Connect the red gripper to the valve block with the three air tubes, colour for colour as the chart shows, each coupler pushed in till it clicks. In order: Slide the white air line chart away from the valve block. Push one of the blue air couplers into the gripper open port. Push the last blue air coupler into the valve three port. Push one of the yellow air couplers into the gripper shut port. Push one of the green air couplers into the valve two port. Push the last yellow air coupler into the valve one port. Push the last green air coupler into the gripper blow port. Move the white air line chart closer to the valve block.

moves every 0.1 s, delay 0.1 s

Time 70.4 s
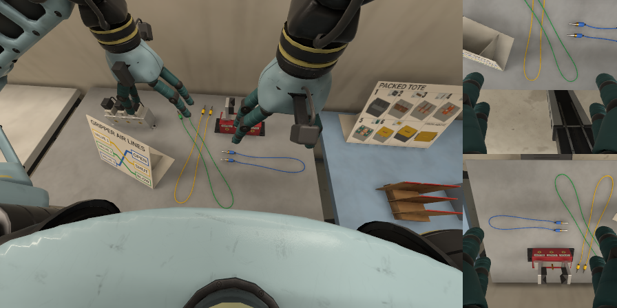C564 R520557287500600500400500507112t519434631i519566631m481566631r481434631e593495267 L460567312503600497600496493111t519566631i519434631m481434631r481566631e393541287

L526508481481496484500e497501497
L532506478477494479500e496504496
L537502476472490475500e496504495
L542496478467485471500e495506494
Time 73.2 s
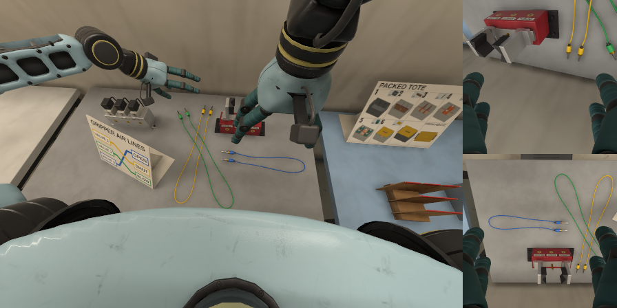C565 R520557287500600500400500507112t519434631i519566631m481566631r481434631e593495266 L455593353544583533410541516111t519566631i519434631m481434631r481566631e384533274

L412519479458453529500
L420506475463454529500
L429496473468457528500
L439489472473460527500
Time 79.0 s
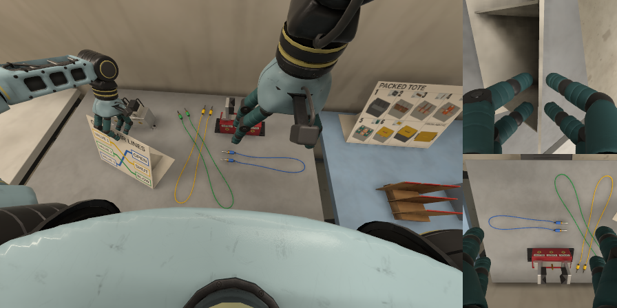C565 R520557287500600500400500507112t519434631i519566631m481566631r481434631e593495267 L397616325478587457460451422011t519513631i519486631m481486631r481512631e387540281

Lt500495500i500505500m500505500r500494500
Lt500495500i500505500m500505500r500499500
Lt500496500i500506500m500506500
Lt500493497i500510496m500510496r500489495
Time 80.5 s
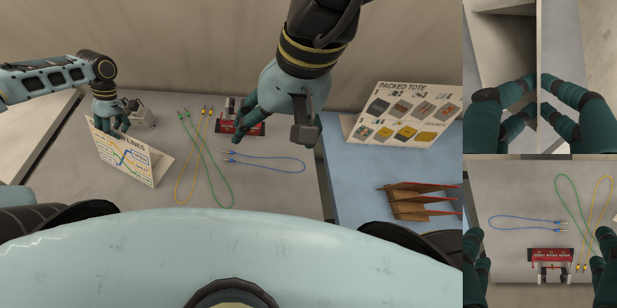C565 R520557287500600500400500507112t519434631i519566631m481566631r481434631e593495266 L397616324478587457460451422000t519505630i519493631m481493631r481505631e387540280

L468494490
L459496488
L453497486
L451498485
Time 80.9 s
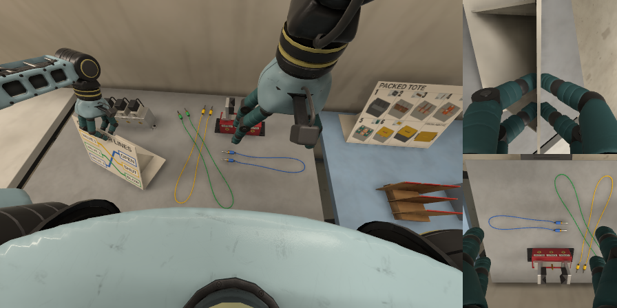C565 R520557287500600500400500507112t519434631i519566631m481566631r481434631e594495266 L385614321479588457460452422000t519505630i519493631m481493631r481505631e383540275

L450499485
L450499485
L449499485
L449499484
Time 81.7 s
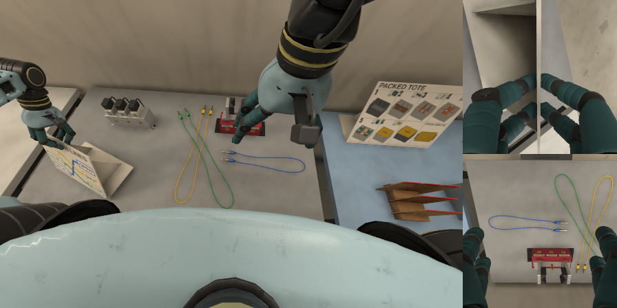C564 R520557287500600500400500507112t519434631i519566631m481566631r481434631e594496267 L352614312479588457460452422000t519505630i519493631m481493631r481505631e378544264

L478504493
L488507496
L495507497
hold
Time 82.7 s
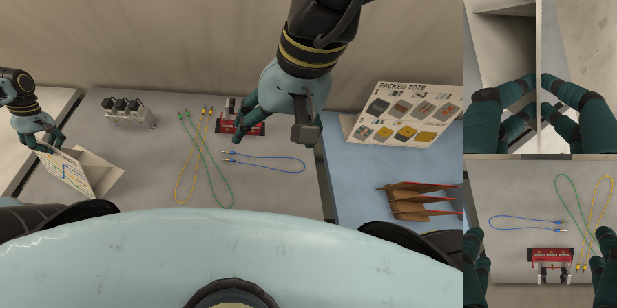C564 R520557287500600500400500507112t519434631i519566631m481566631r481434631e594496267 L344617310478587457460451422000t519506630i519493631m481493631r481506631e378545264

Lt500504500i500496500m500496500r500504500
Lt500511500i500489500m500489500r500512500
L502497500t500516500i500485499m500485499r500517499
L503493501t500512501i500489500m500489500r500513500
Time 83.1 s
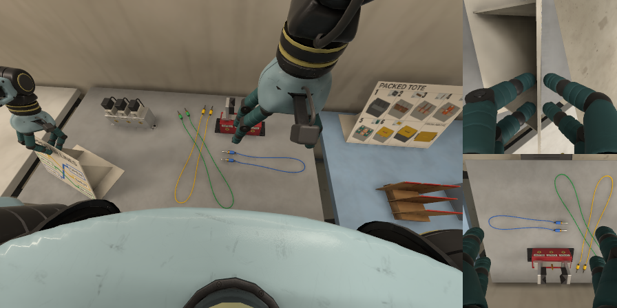C564 R520557287500600500400500507112t519434631i519566631m481566631r481434631e594496267 L344617310478587457460451422013t519514631i519485631m481485631r481514631e379545265

L504487504t500506500r500506500
L506478508
L510472512
L518474512501499499500
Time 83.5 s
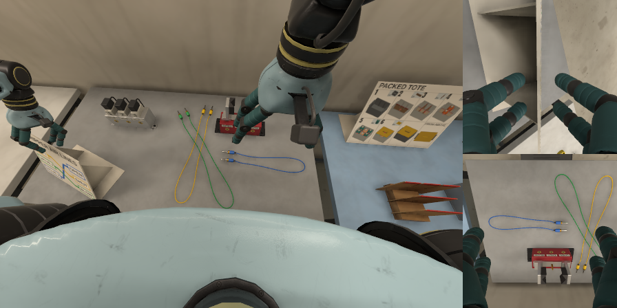C564 R520557287500600500400500507112t519434631i519566631m481566631r481434631e594496267 L345612313478587457460452422030t519523631i519477631m481477631r481523631e379544265

L529482511502497499500
L544498506503494498500
L557512501505492498500
L567522496506491497500
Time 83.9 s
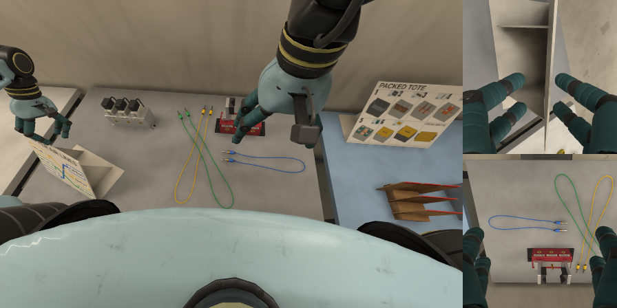C565 R520557287500600500400500507112t519434631i519566631m481566631r481434631e594496267 L355608316481589458463454419030t519523631i519477631m481477631r481523631e379543265

L572527494507490496500
L575529494507489496500
L576530494508489495500
L577530495508489495500
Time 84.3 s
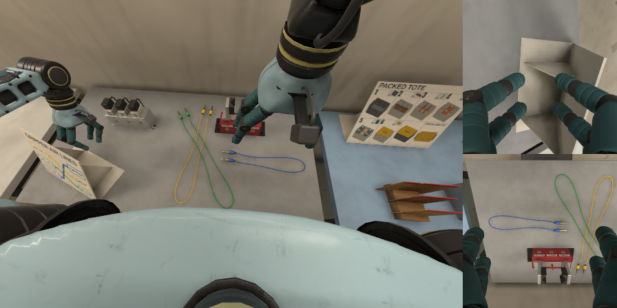C564 R520557287500600500400500507112t519434631i519566631m481566631r481434631e594496267 L379617316487592464471461412030t519523631i519477631m481477631r481523631e378545262

L576529495508489495500
L572527494507490495500e503502512
L565525494506491495500e505500514
L551520495505492496500
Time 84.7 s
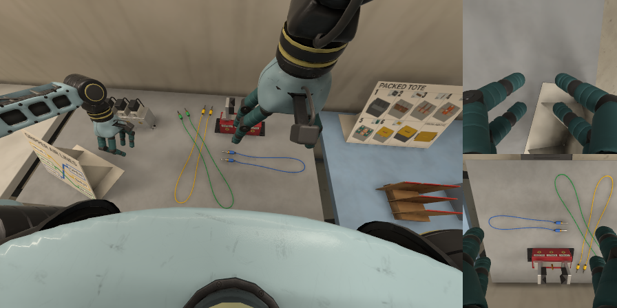C564 R520557287500600500400500507112t519434631i519566631m481566631r481434631e594495267 L403626315494595471480470407030t519523631i519477631m481477631r481523631e378546264

L537514496504494497500
L522508497
hold
hold
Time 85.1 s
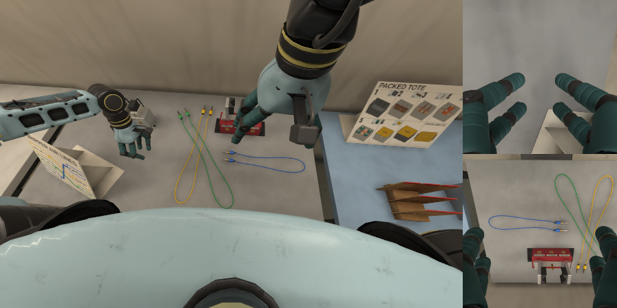C565 R520557287500600500400500507112t519434631i519566631m481566631r481434631e593495267 L414631314498597474485474405030t519523631i519477631m481477631r481523631e380546268

L502500499
hold
hold
B501501495
B503504482
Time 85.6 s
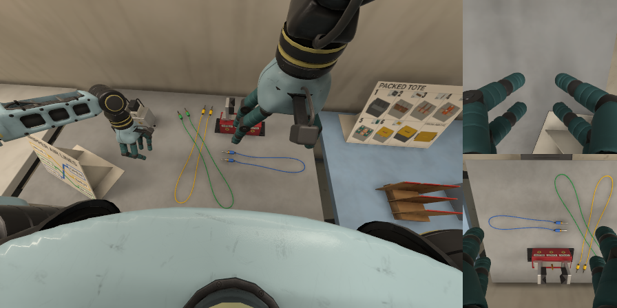C564 R520557287500600500400500507112t519434631i519566631m481566631r481434631e593495267 L415632314499597474485474404030t519523631i519477631m481477631r481523631e380546268

B507507465
B510510450
B512512442
B511512441
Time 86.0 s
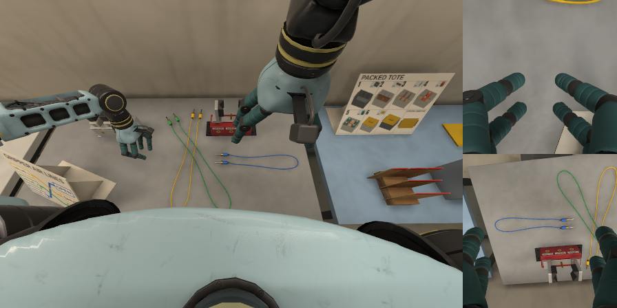C564 R520557288500600500400500507112t519434631i519566631m481566631r481434631e593496269 L415632314499597474485475404030t519523631i519477631m481477631r481523631e379546265

B510510448
B508507461
B504504479
hold
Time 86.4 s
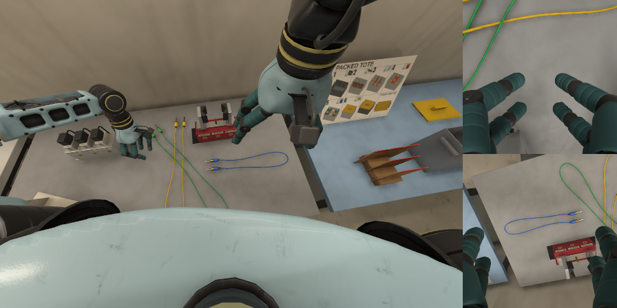C565 R520557287500600500400500507112t519434631i519566631m481566631r481434631e594495266 L415632313499597474485474405030t519523631i519477631m481477631r481523631e380546266

hold
hold
hold
hold
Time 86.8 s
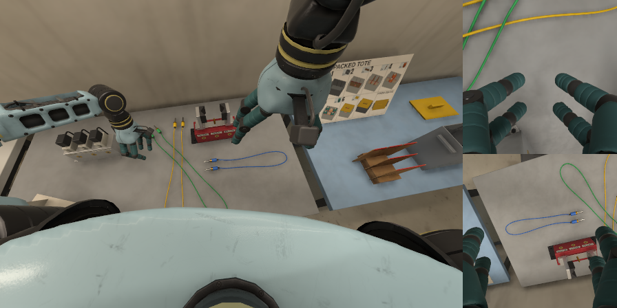C564 R520557287500600500400500507112t519434631i519566631m481566631r481434631e593495267 L415632314499597474485475404030t519523631i519477631m481477631r481523631e380546268

hold
hold
hold
R509500500t500507500i500493500m500493500r500507500 L509500499501499500500i500501500m500501500r500499500
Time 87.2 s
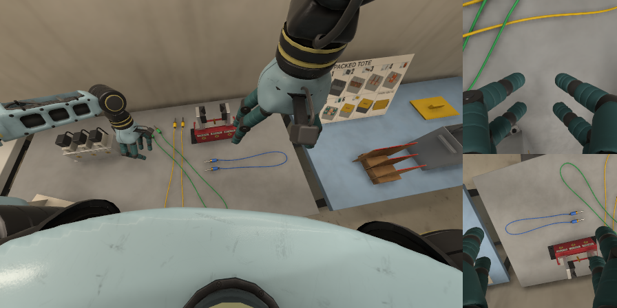C565 R520557287500600500400500507112t519434631i519566631m481566631r481434631e593495267 L415632314499597474485474405030t519523631i519477631m481477631r481523631e380546268

R519500503t500512500i500488500m500488500r500512500 L520501500502498500500t500493498i500513496m500513496r500487496
R535500508t500511500i500489500m500489500r500511500 L536502501504496500500t500497500i500503500m500503500r500497500
R549500511t500511499i500489499m500489499r500511499 L550503501505494500500t500490497i500516494m500516494r500484494
R562500514t500511500i500489500m500489500r500511500 L563504501506492499500t500501501i500496501m500496501r500504501
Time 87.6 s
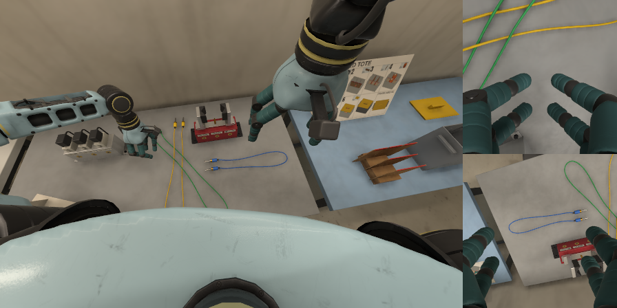C564 R527557289500600500400500507092t519446631i519555632m481555632r481445632e599498265 L423632314500597477488477403019t519519630i519483630m481483630r481517630e381546270

R570500516t500511500i500489500m500489500r500511500 L571505500507491499500i500495502m500495502e522502535
R574500517t500512500i500488500m500488500r500512500 L576506501508491499500e527502539
R575500517t500512500i500489500m500489500r500511500 L577506501508490499500t500502501e533502542
R575500517t500512500i500489500m500489500r500511500 L578506501509490498500r500502501e539506542
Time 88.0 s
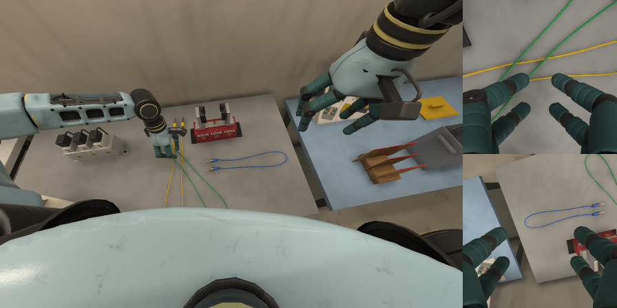C564 R549557295499600500400499507065t519461631i519541631m481541631r481459631e613509257 L445634315501599485497485401022t519520631i519481631m481481631r481519630e387547281

R575500517t500512500i500488500m500488500r500512500 L577506501509490498500m500499500e544507541
R575500518t500512500i500488500m500488500r500512500 L577507500508490498500e549509539
R575500517t500505500i500488500m500488500r500512500 L575508501508491498500e551511535
R570500516t500506500i500494500m500494500r500506500 L564514501507492498500e549514528
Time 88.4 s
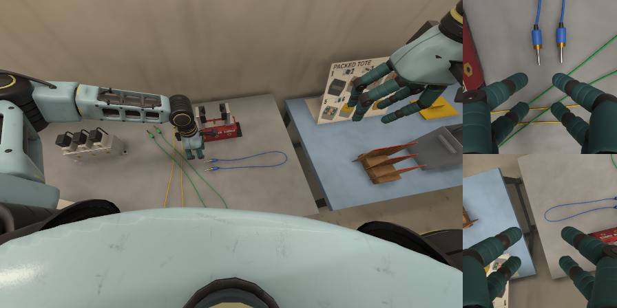C564 R574557301498600500400498507036t519476631i519528632m481528632r481472632e623522247 L470637316503600494509494401024t519520631i519480631m481480631r481521631e401549295

R562500514i500494500m500494500r500506500 L551522500506494498500e543518520
R548500510t500509498i500489497m500489497r500512497 L531525499504496498500e531516512
R533499507t500502499i500498499m500498499r500502499 L515524499e517514505
R518499504t500499500i500499500m500499500r500499500 L504516499
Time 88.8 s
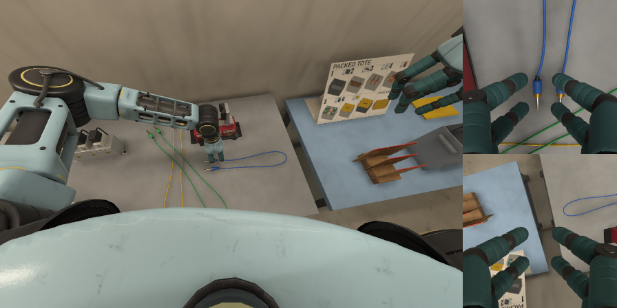C565 R593557306498600500400498507020t519482630i519518630m481518630r481482630e625529242 L486644317504600500515499401024t519520631i519480631m481480631r481521631e415554303

Ri500503501m500503501r500497501
hold
L499501500
hold
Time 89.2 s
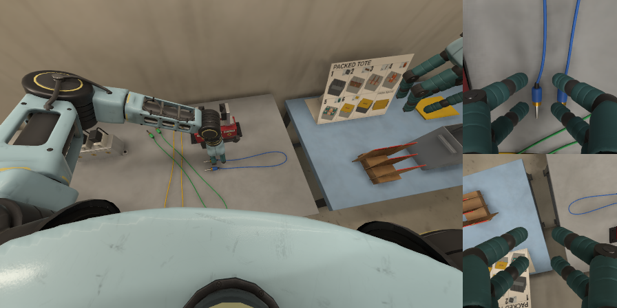C565 R597558307500600500400500507024t519480631i519520631m481520631r481480631e626530242 L487647317505600500516500401024t519520631i519480631m481480631r481521631e418556304

hold
hold
hold
R497498498 L497500499
R497498497
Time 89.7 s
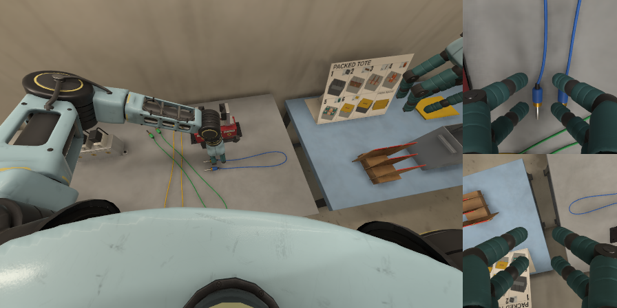C565 R597558307500600500400500507024t519480631i519520631m481520631r481480631e626530242 L487647317505600501516500401024t519520631i519480631m481480631r481521631e418557304

L497500499
hold
hold
hold
L499506500
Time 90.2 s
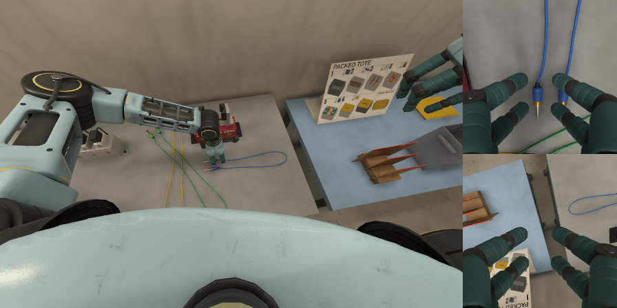C565 R597557307500600500400500507024t519480631i519520631m481520631r481480631e626530242 L487647317505600501516500401024t519520631i519480631m481480631r481521631e417557303

L498512501
L498518501
L498521501
L498521501
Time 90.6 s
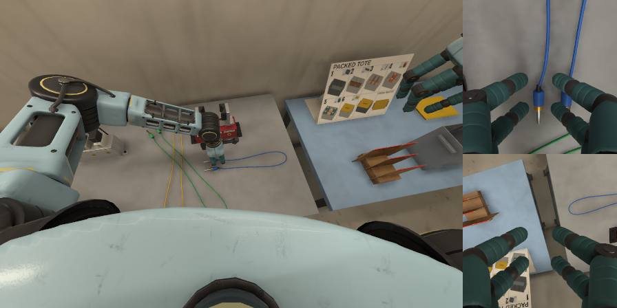C565 R597557307500600500400500507024t519480631i519520631m481520631r481480631e626530242 L486651318505600500515500401024t519520631i519480631m481480631r481521631e418558303

L498519500
L499514499
L499510499
L499506499
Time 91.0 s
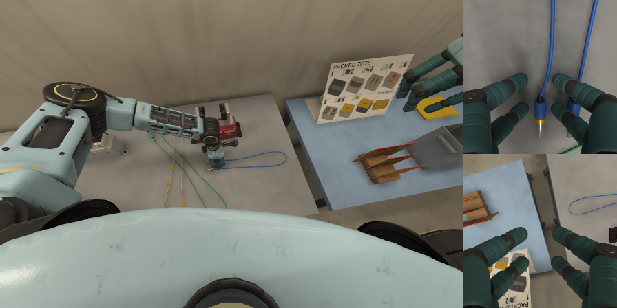C565 R597557307500600500400500507024t519480631i519520631m481520631r481480631e626530242 L486658318505600500516500401024t519520631i519480631m481480631r481521631e420562303

hold
hold
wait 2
Lt500495500i500505500m500505500r500495500
hold
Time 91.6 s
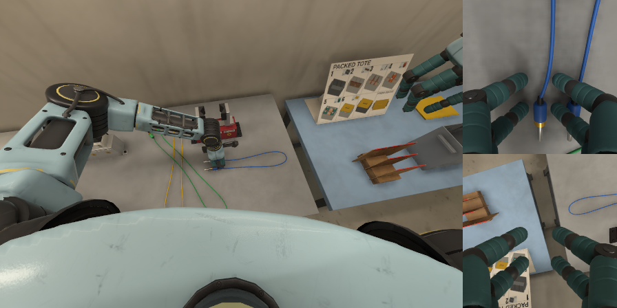C564 R597557307500600500400500507024t519480631i519520631m481520631r481480631e626530242 L486658318505600501516500401024t519520631i519480631m481480631r481520631e420563303

Lt500495500i500505500
Lt500495500i500505500m500505500r500495500
Lt500495500i500505500m500505500r500495500
Lt500495500i500505500
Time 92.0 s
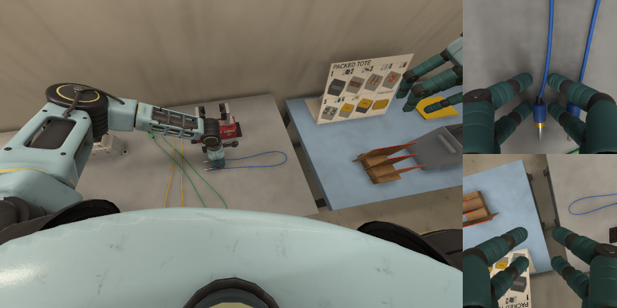C564 R597557307500600500400500507024t519480631i519520631m481520631r481480631e626530242 L486658318505600501516500401012t519514631i519485631m481484631r481517631e420563303

Lt500495500i500505500m500499500r500499500
Lt500495500i500505500m500499500r500501500
Lt500494500i500505500
Lt500494500i500506500
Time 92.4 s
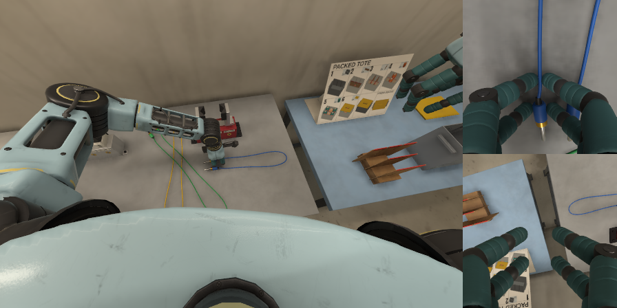C564 R597557307500600500400500507024t519480631i519520631m481520631r481480631e626530242 L486658318505600501516500401002t519509632i519491631m481485631r481515631e420563303

Lt500493499i500507499
Lt500492496i500511495m500507498r500493498
Lt500480489i500528483m500526488r500474488
Lt500470480i500541468m500539475r500461475
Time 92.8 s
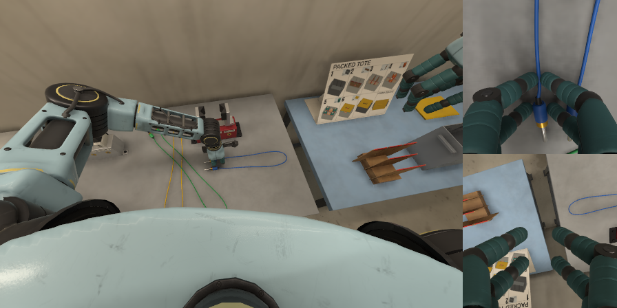C564 R597557307500600500400500507024t519480631i519520631m481520631r481480631e626530242 L486658318505600501515500401000t519507633i519491633m481485631r481515631e420563303

Lt500467476i500544462m500541469r500459469
Li500544463r500460470
Lt500471479i500541465
Lm500540470
